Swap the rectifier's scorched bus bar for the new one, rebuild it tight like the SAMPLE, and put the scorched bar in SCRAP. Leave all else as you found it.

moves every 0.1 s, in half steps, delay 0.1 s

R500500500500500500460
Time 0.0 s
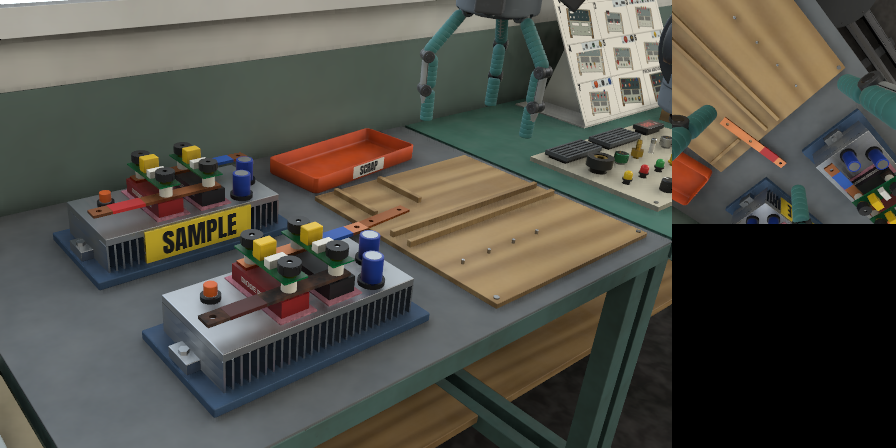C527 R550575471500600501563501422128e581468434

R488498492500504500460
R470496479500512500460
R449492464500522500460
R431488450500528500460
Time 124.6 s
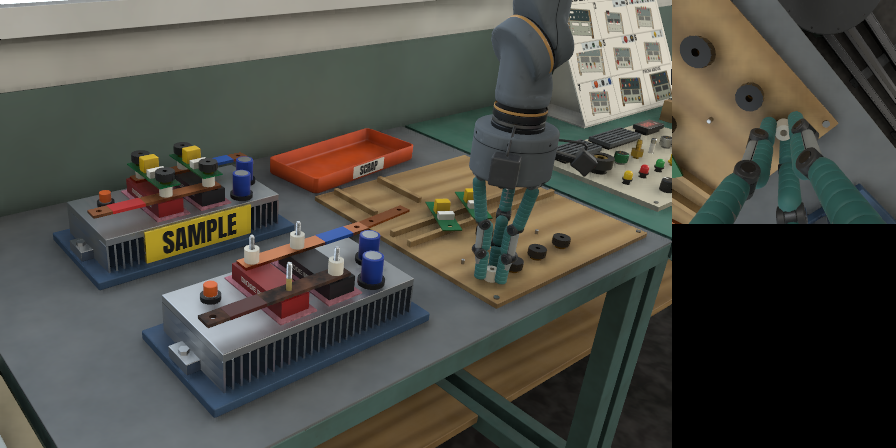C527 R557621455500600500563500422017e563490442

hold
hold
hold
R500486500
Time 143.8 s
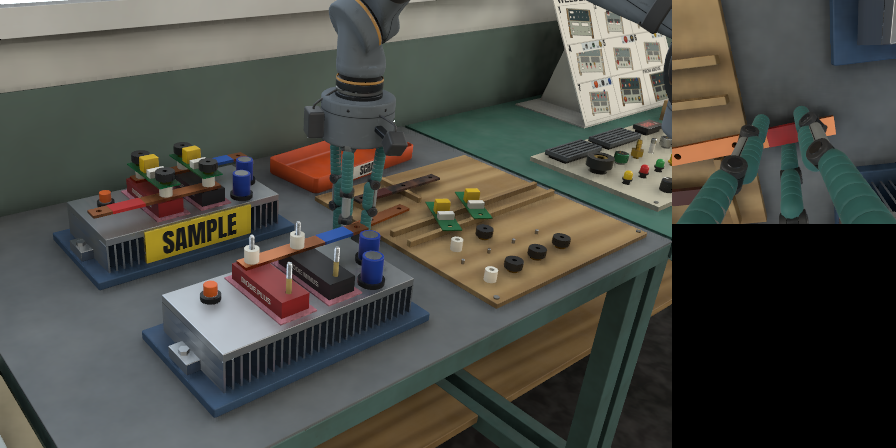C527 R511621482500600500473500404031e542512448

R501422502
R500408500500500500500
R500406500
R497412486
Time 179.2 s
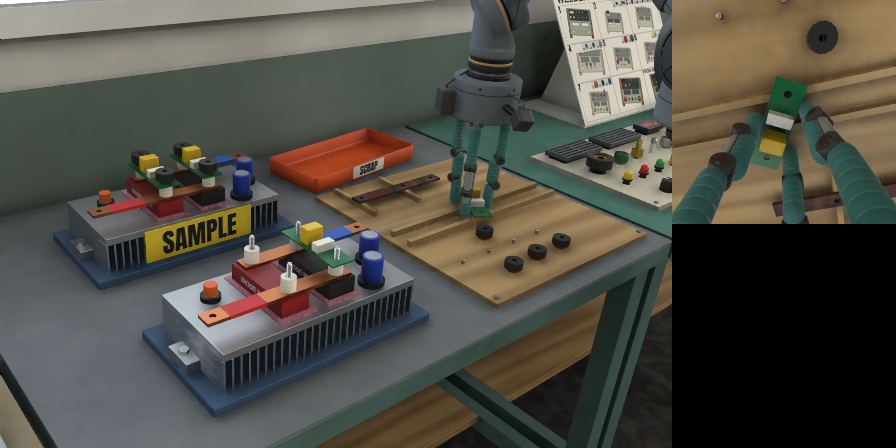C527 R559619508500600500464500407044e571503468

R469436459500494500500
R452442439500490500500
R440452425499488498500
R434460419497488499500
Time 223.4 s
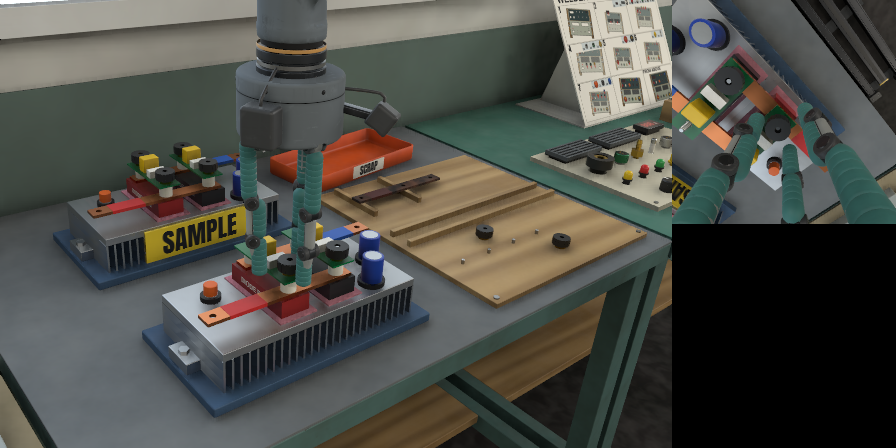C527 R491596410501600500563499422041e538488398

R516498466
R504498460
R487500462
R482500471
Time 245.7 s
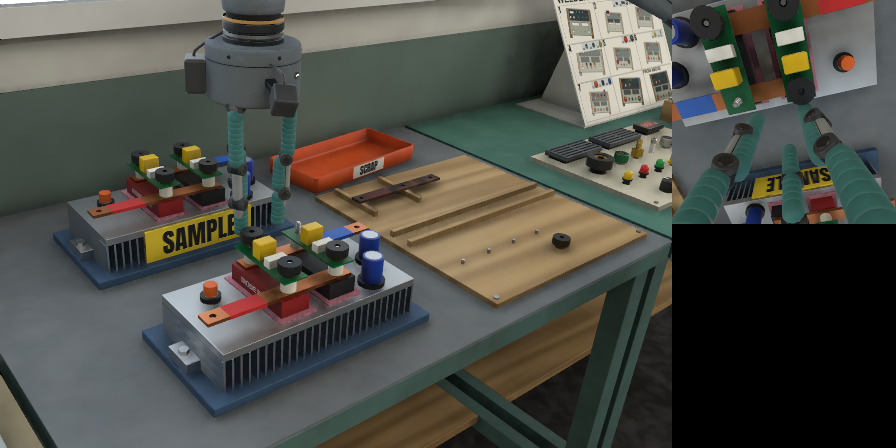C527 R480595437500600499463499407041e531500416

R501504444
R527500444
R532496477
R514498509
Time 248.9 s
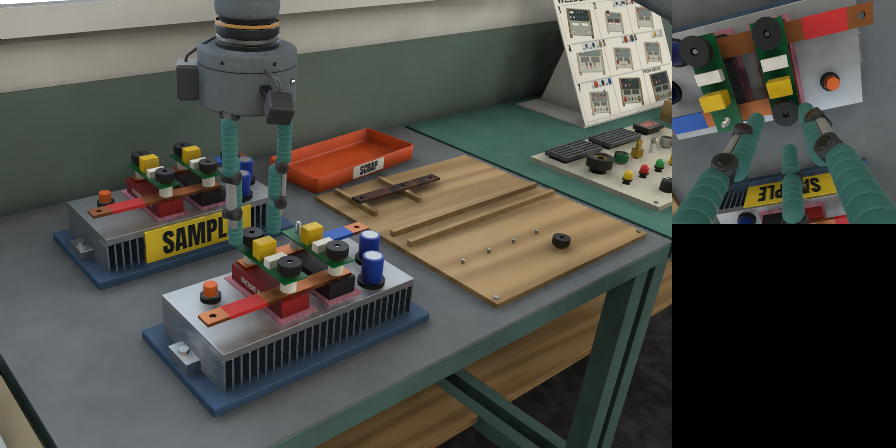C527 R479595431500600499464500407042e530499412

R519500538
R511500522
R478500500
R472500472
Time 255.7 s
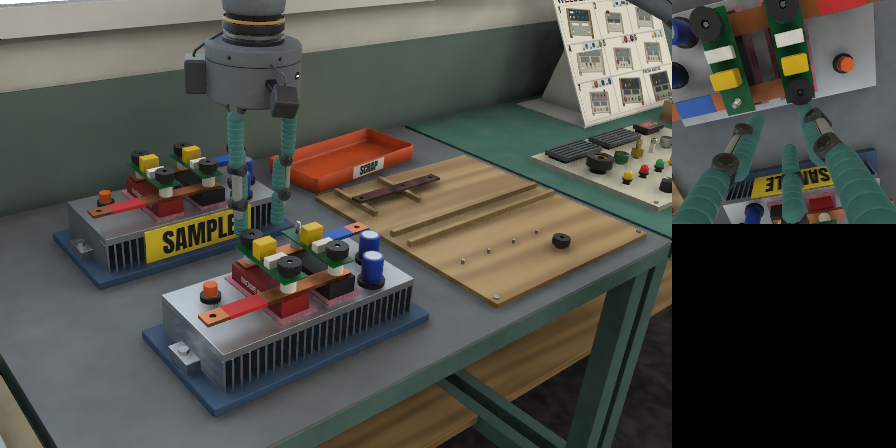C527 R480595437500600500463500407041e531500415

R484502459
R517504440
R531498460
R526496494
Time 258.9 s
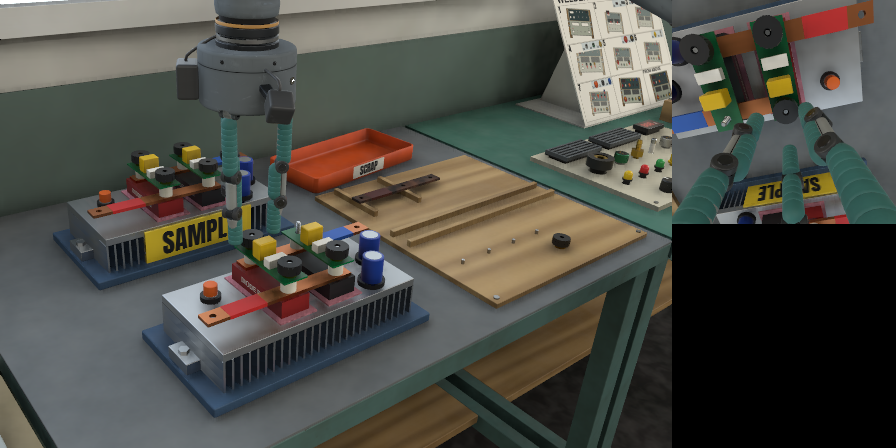C527 R479595431500600499464499407042e530499412

R497500531
R489500521
R486500493
R489502455500498500500
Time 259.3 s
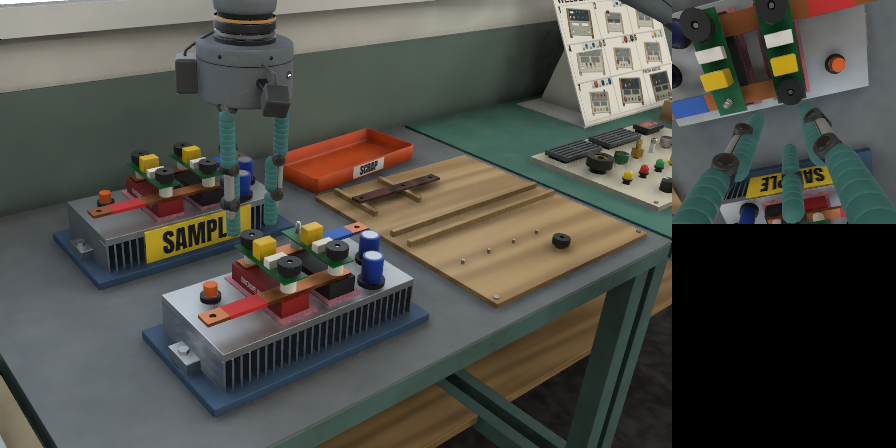C527 R478595436500600500463500407041e529501415

R512500448502490499500
R531500464502484499500
R529500480498488501500
hold
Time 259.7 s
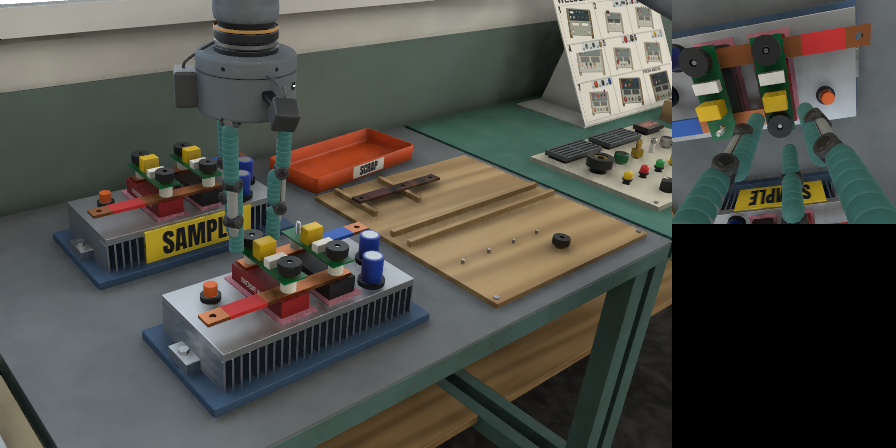C527 R480595426500600500471500404041e531498409

R500500500
hold
hold
hold
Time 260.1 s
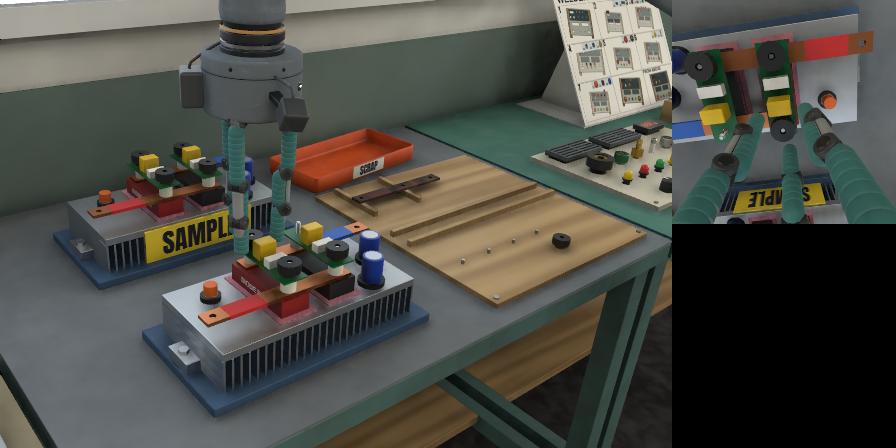C527 R481595426500600500472500404041e532497408

R499500503
R500502504
hold
hold
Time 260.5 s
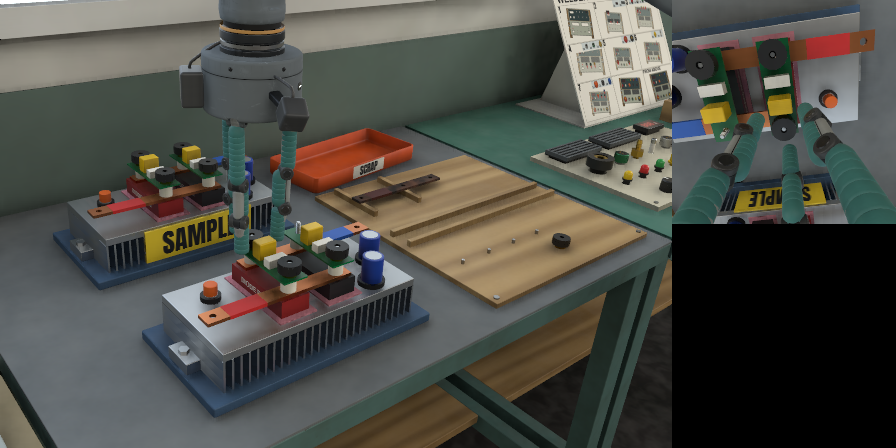C527 R481596426500600500472500404041e531497408

hold
R500500500500498500473
hold
hold
hold
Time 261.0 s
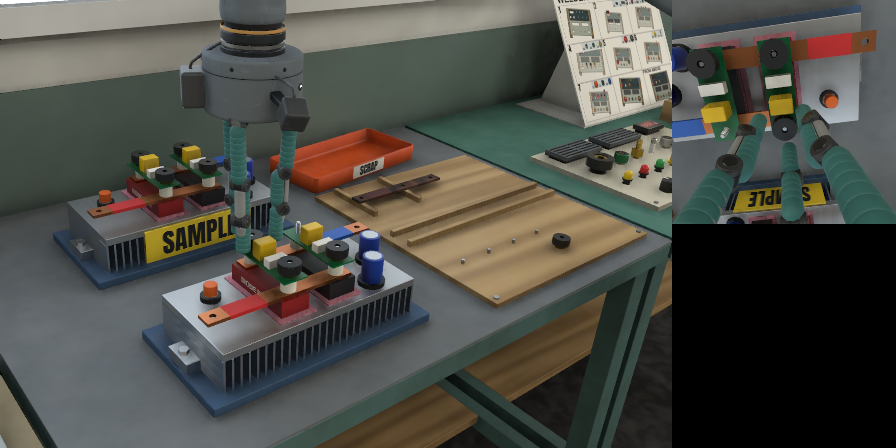C527 R481596426500600500472500404033e531497408

hold
hold
hold
hold
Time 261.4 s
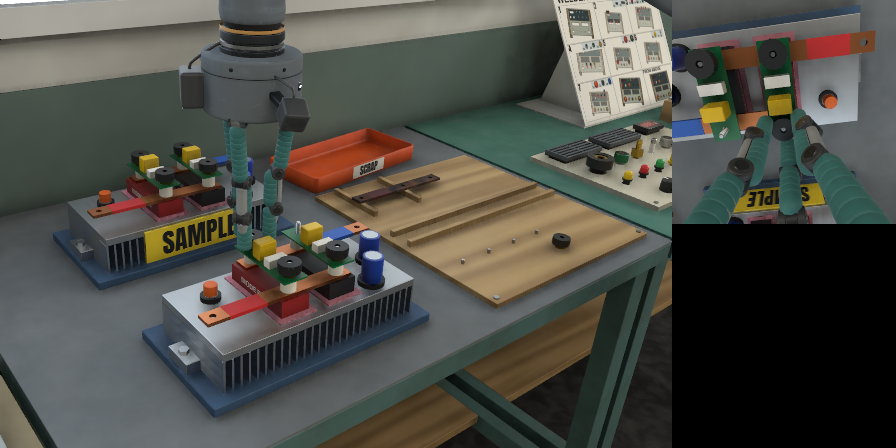C527 R481596426500600500473500404023e531497408

R501500502502506499500
R501498502502516499500
R501498502500522500500
R501498502500524500500
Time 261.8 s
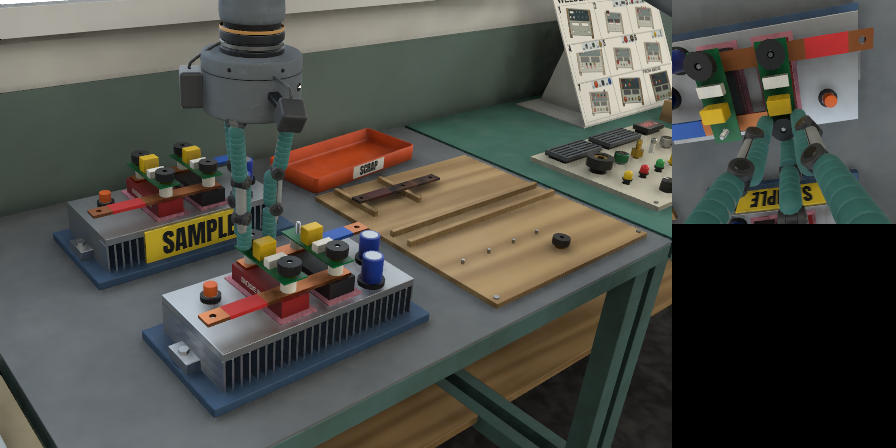C527 R481596426500600500468500405023e531497408

R500498500500520500500
hold
hold
hold
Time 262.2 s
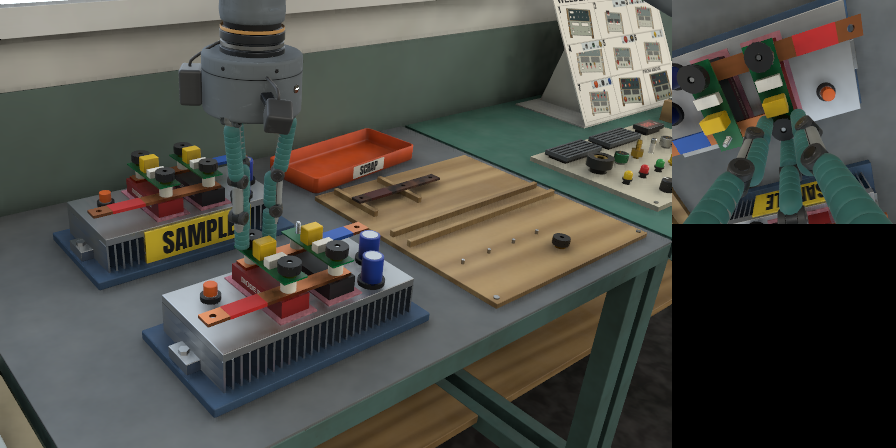C527 R481596426500600500456500410023e532498408

hold
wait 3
R500498500500502500510
R500498500500500500509
hold
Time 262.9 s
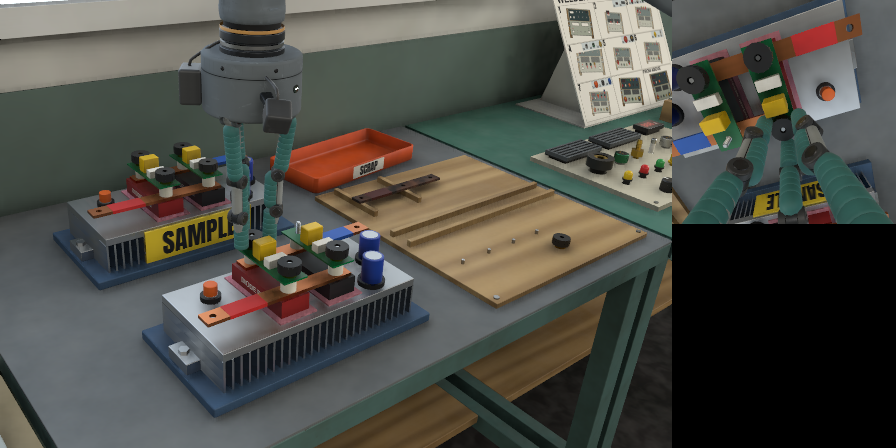C527 R481595426500600500456500410027e531498408

hold
R500500500500490500500
R499500498500472500500
R499500498500470500500
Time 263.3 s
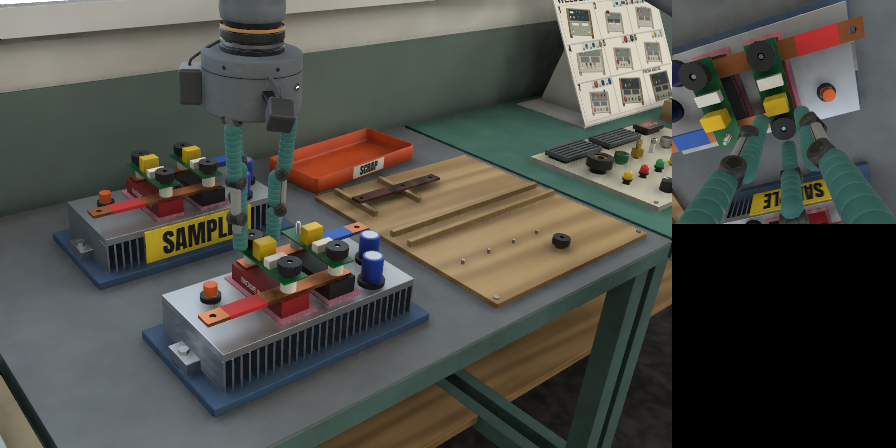C527 R481595426500600500461500408032e532498408

R500500500500484500500
hold
hold
hold
hold
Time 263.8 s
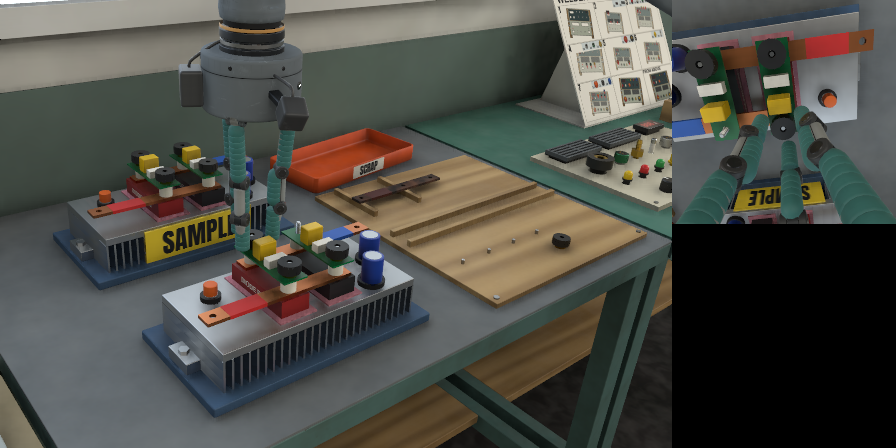C527 R481595426500600500472500404032e531497408

hold
R500502500
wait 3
R502500499500498500482
hold
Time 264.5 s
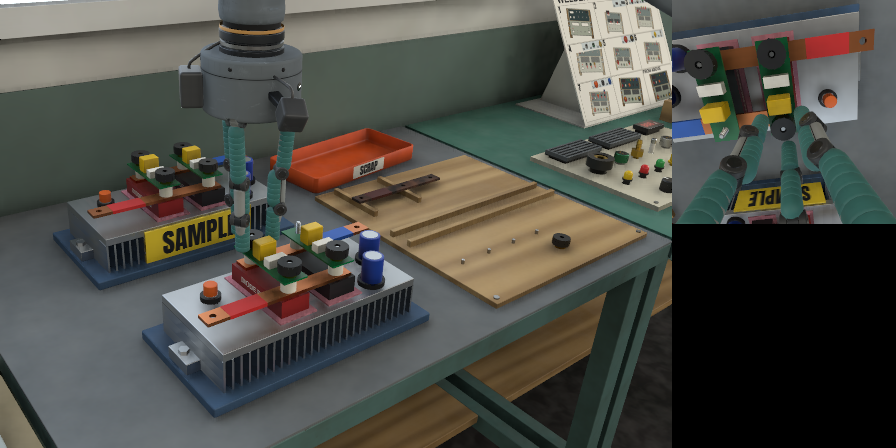C527 R481595426500600500472500404032e531497408

R500500500
hold
hold
hold
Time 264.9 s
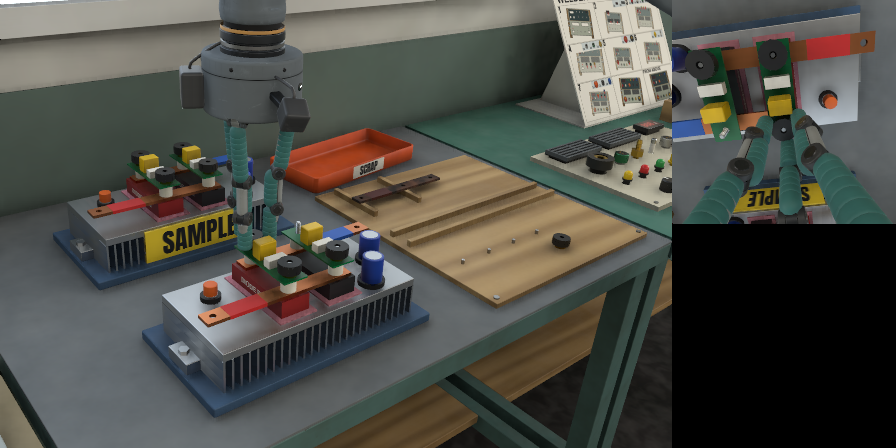C527 R481596426500600500472500404023e531497408

hold
hold
R500500500500506500500
R500500500500516500500
R500500500500522500500
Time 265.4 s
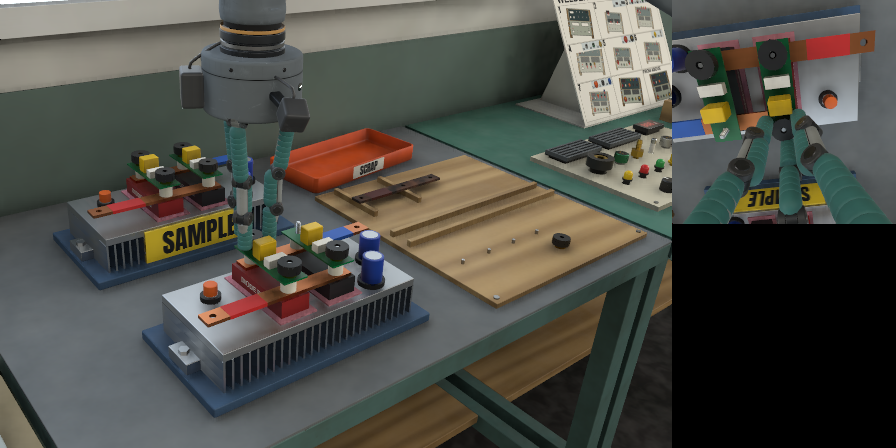C527 R481596426500600500471500404023e531497408

R500500500500524500500
R500500500500520500500
hold
hold
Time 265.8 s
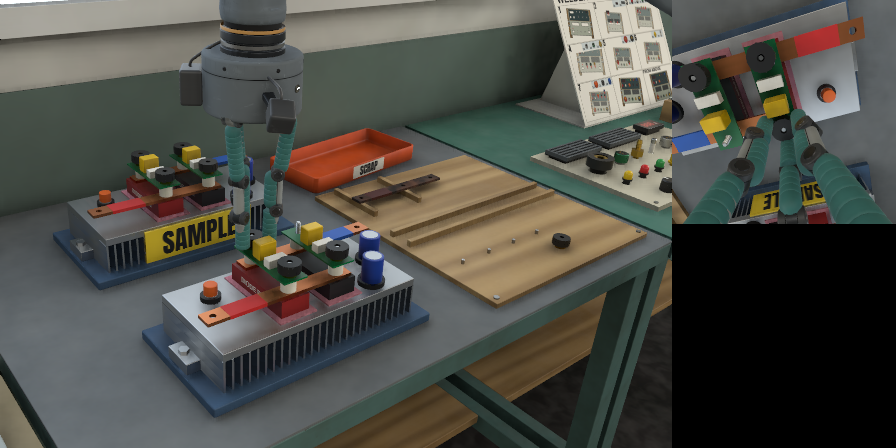C527 R481596426500600500458500409023e532497408

R500500500500502500518
hold
hold
hold
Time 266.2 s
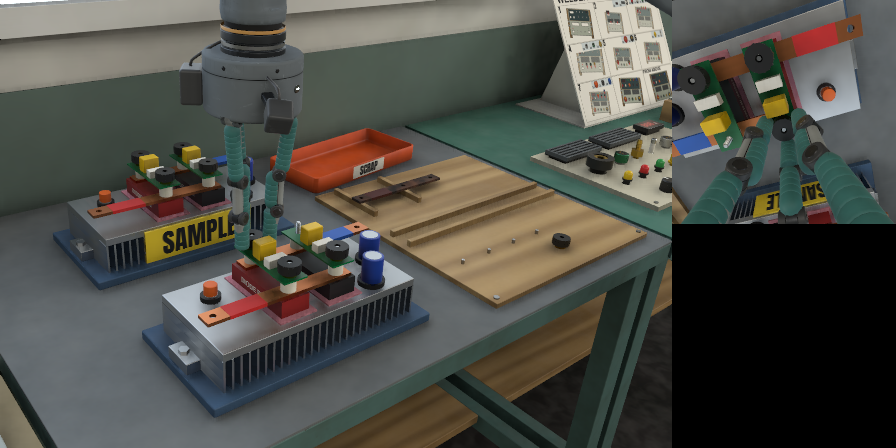C527 R481596426499600500456500410028e532498408

hold
hold
R498496501
R498482501
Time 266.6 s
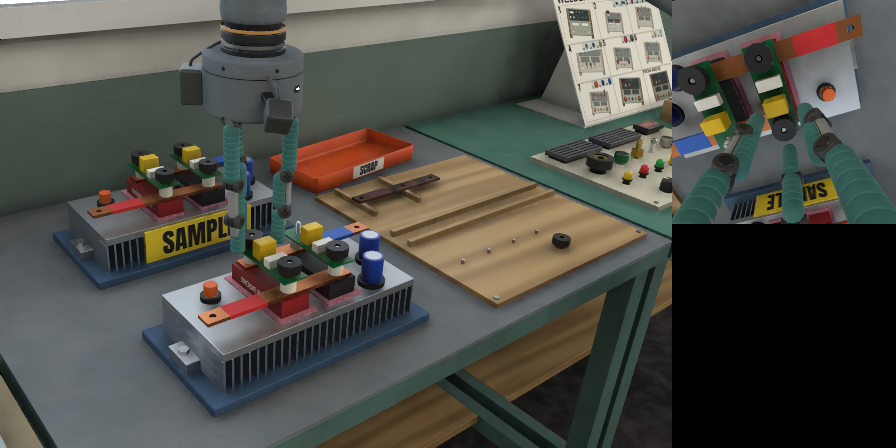C527 R481595426500600500456500410041e532498408

R503468501
R521464509
R543468522
R568480536499498498500
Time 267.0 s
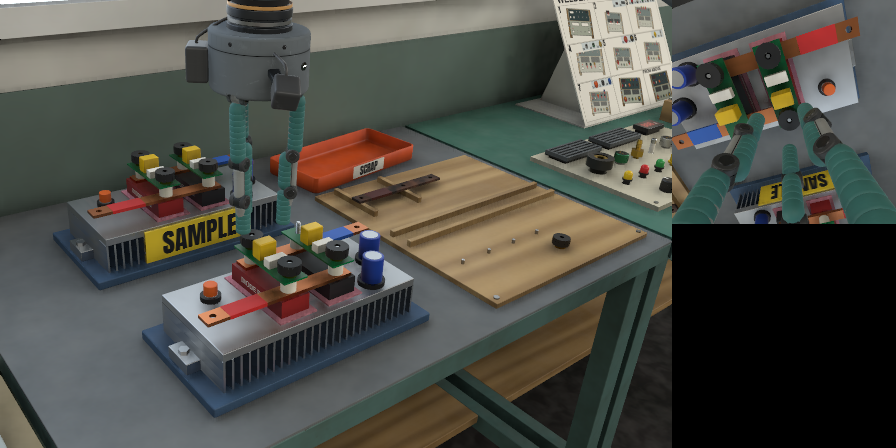C527 R484589428499600500456500410041e534494408

R585492546
R593504549
R594510549501498497500
R593514549
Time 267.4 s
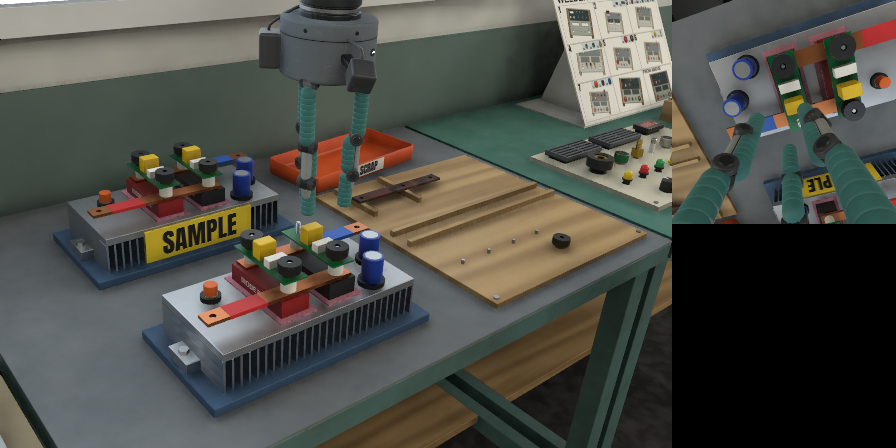C527 R502588437499600500457499410041e545485411

R590516548499498498500
R593518549499498498500
R593520549
R592520548502498499500
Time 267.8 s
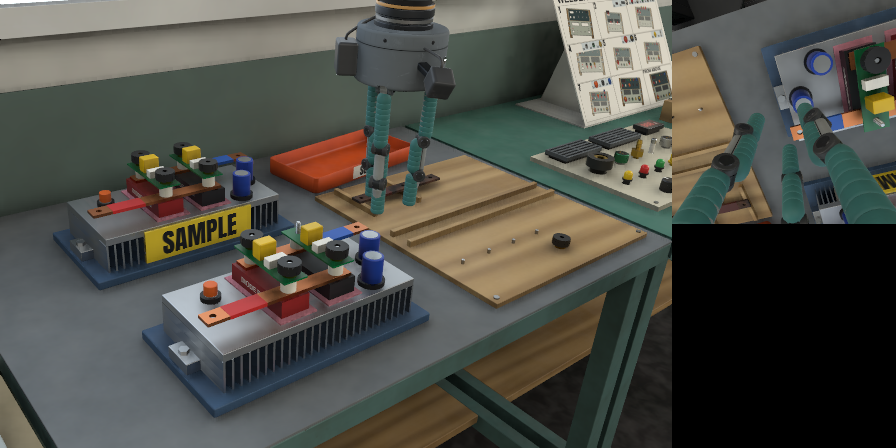C527 R522592447500600500459499409041e554480417

R590520548502498499500
R592522548499498498500
R590524548499498498500
R590524548
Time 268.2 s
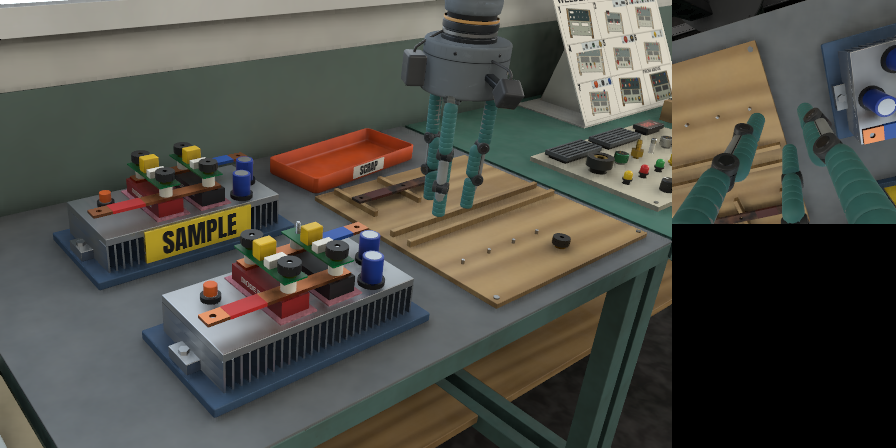C527 R542597457499600500460499408041e563478424

R590524548501498497500e537508539
R589524546
R589526546501498497500
R590528548502498499500
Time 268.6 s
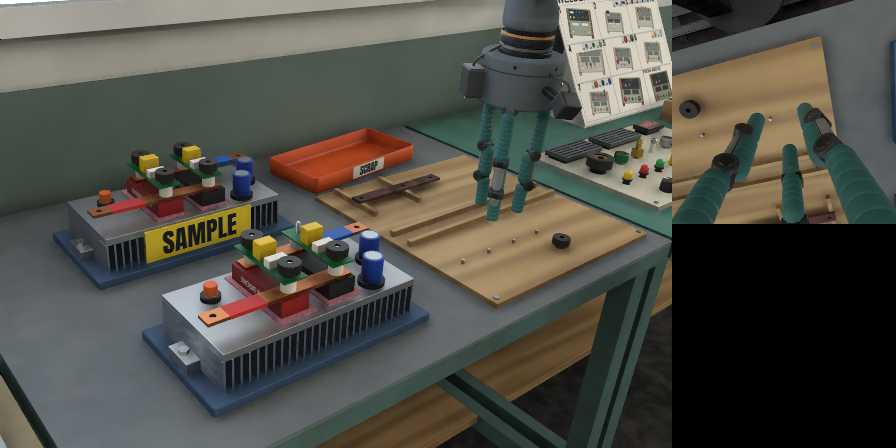C527 R561602467500600500461500408041e571480434

R590528548500498500500
R587526545
R579528542501498497500
R561524534
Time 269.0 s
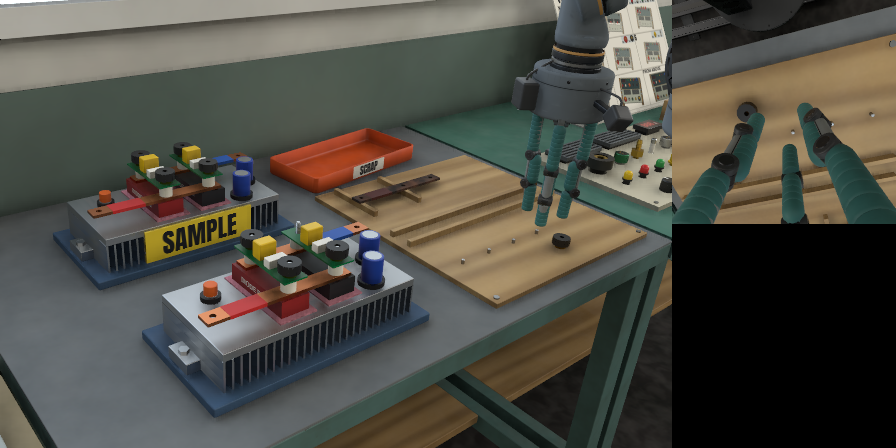C527 R581608477499600500463499407041e582483446

R544518524
R521510511
R508504503500500500500
hold
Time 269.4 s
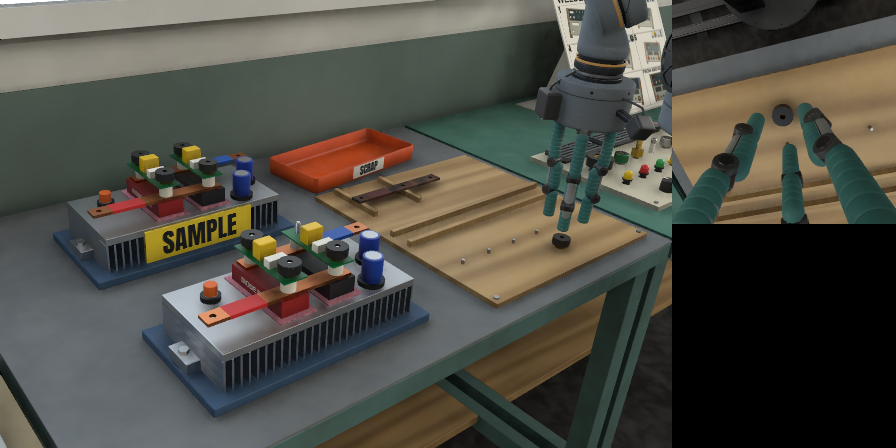C527 R589612481500600500464500407041e588486453

hold
R500520500500500500496
R502540499
R502542499
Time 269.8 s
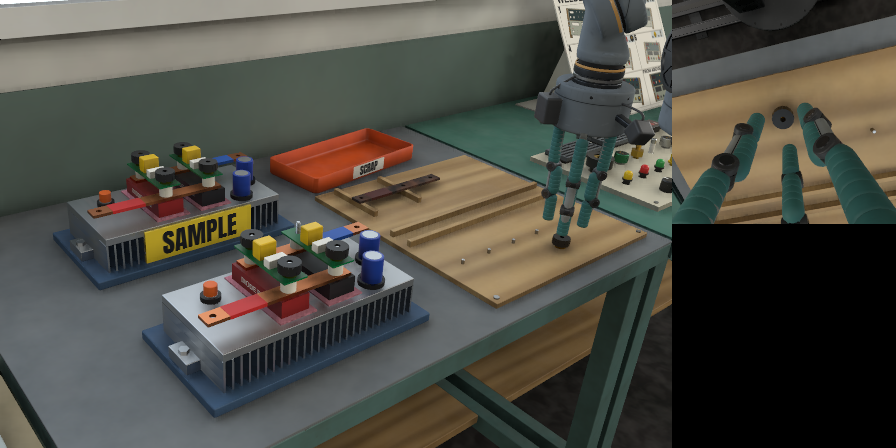C527 R589615481500600499464499407039e588487454

R502532499502500499500
R502516499
hold
hold
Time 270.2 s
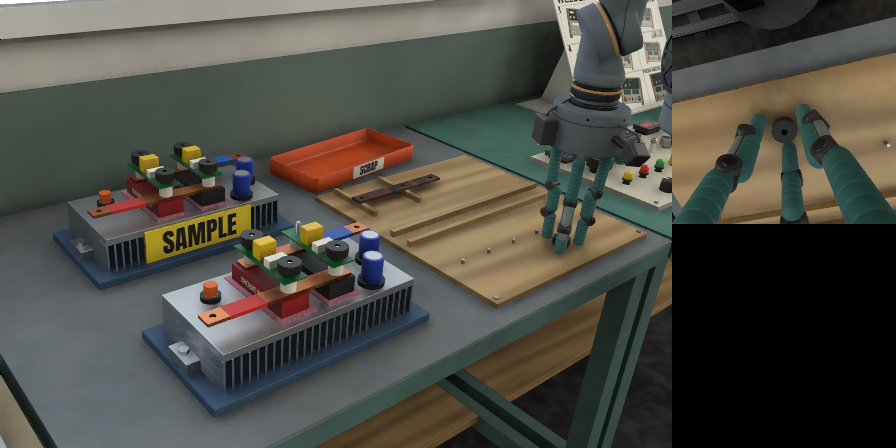C527 R589620481500600500464500407037e588492458

R500500500500500500482
hold
hold
hold
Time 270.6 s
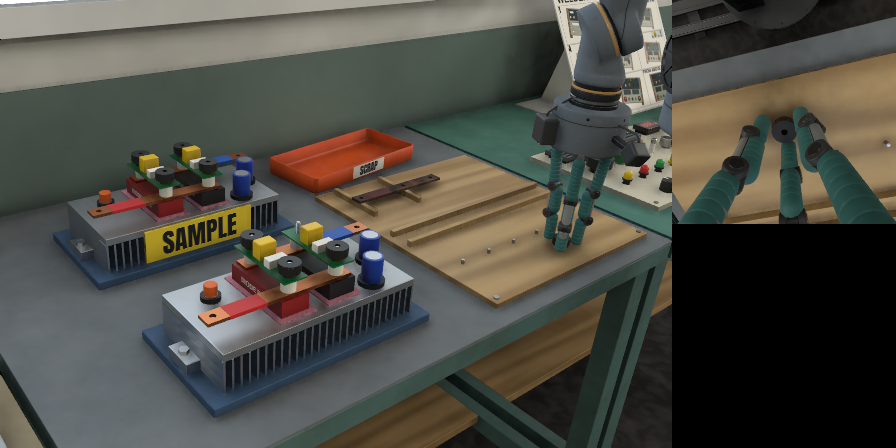C527 R589620481500600500464500407025e588492458

hold
hold
R500494500500500500494
R500468500
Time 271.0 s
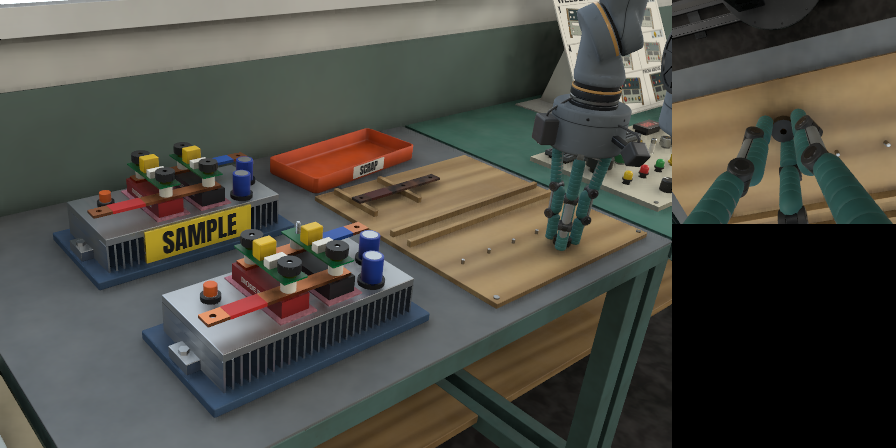C527 R589620481500600500464500407023e588492458

R496440500
R476430488
R452436476
R428448464
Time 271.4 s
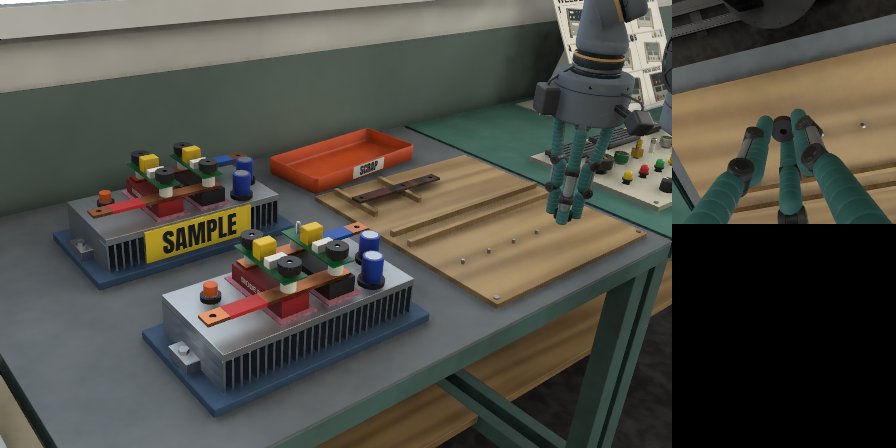C527 R586608480500600501464501407023e587484451

R412456457
R406464453
R404468452
R404472452
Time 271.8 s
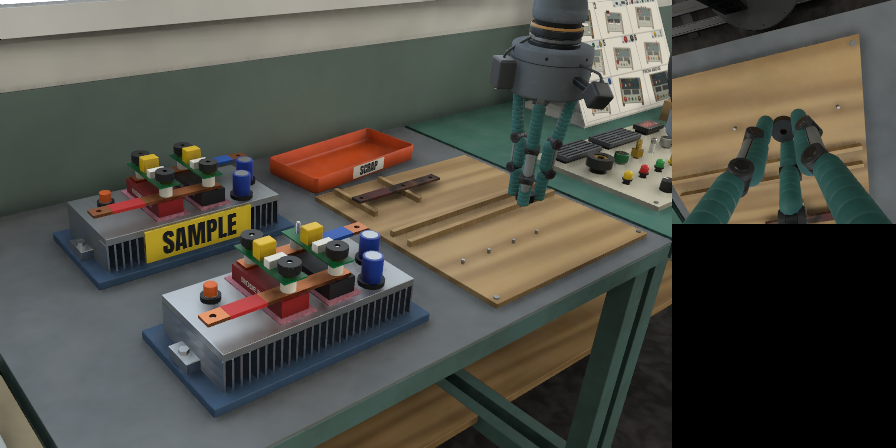C527 R567599471501600501464501407023e577478437

R402474453
R402478453
R401480451
R401480451
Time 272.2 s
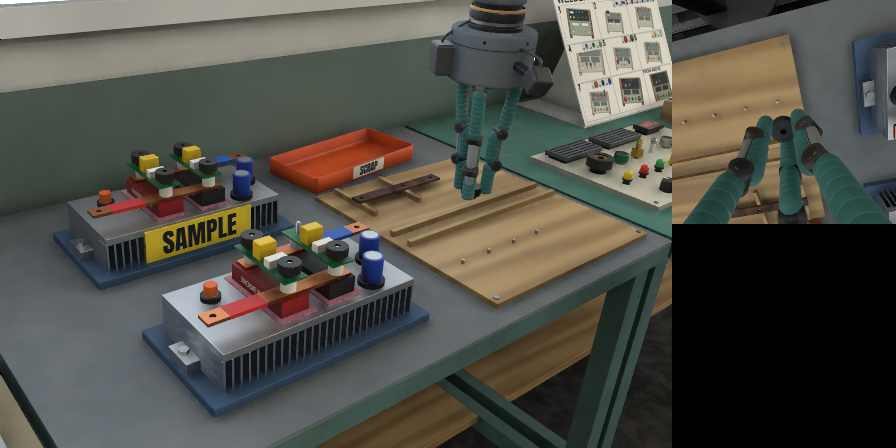C527 R546593461501600501463501407023e568477426

R401482451
R402484453
R399486452
R400486454
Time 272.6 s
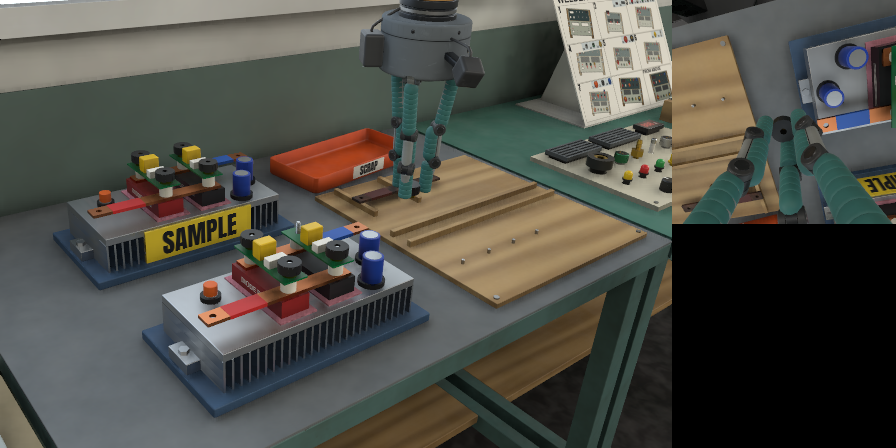C527 R524589451501600501463501407023e558479419

R402488453498498501500
R402490453
R408496457
R426502465
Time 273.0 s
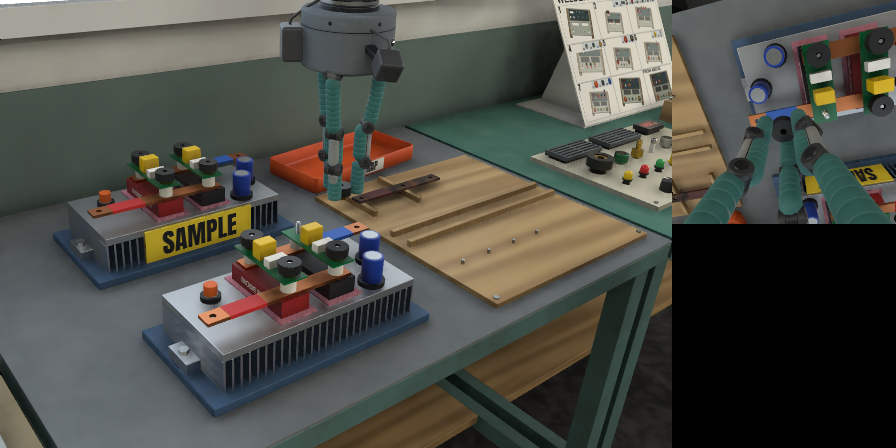C527 R502587440501600500464500407023e547484414

R450506477
R474504489
hold
hold
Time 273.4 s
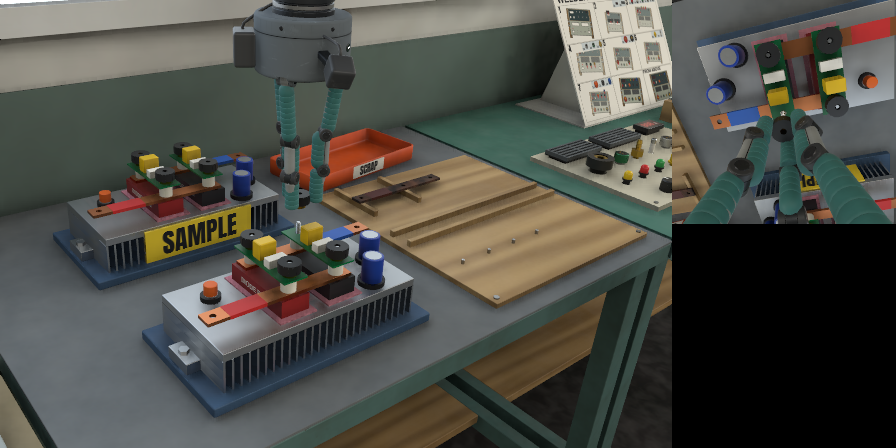C527 R493587436501600500464500407023e540489412

hold
R500512500
R500524500
R500522500
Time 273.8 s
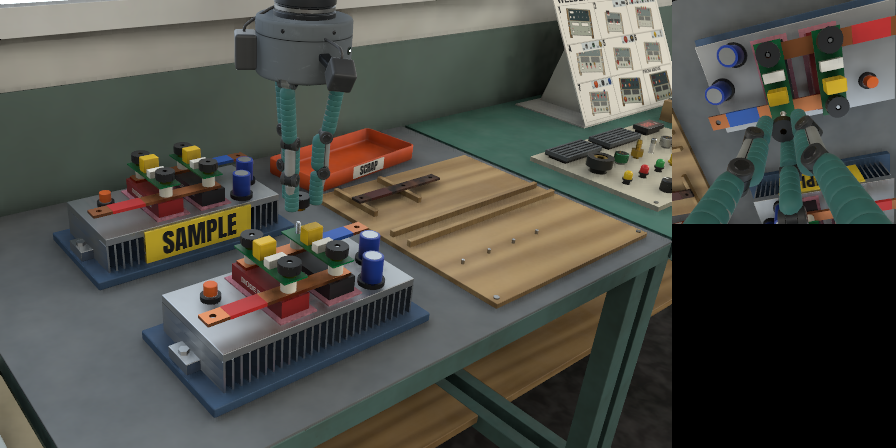C527 R493589436500600500464500407023e540489412

R500516500
R500520500
R500526500
R500518500
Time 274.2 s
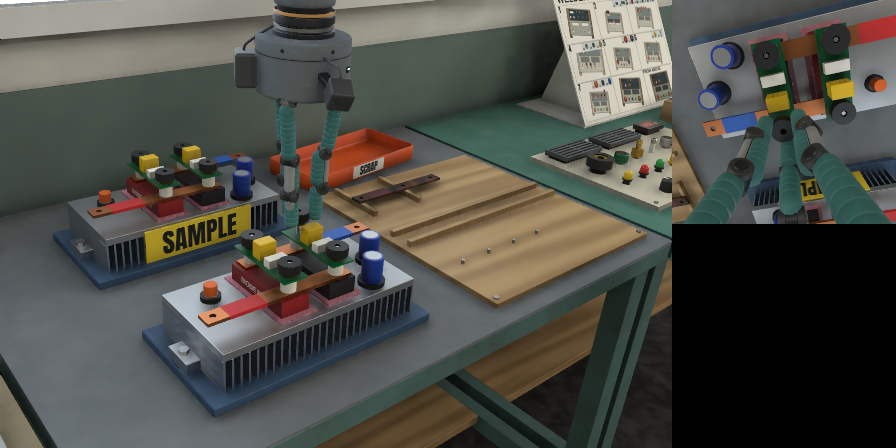C527 R493594436500600500464500407023e539491413

hold
hold
R498502501500500500518
hold
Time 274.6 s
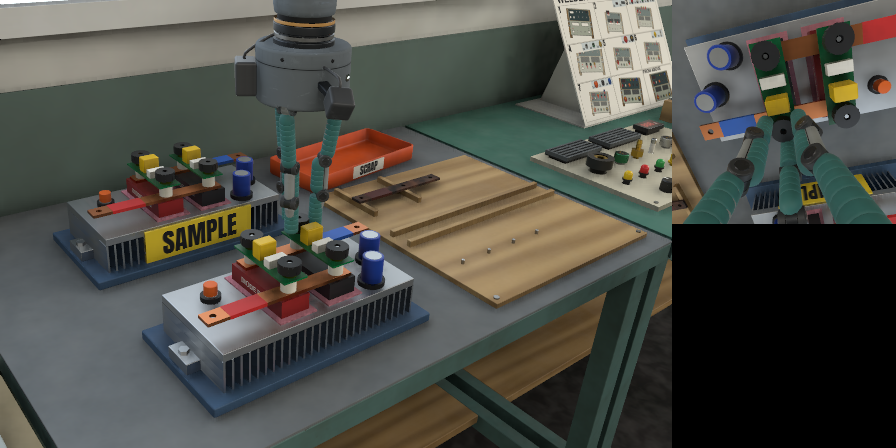C527 R493595436500600500464500407023e538492413

hold
hold
hold
hold
